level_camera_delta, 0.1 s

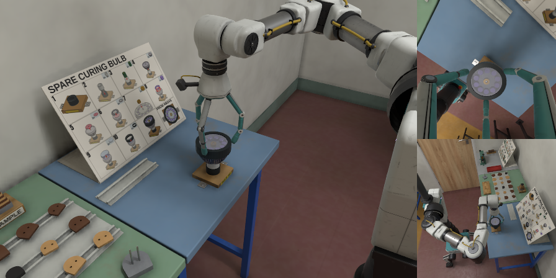R 15 520 740, 0 100 -1, 43 1 90, 96, tips 0 -55 199, 48 26 200, -48 26 199. Base. Camera 644, 0 57 82, 100 0 0

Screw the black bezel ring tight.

R500455499500501500503t500498500i502501500m498501500 B500500500
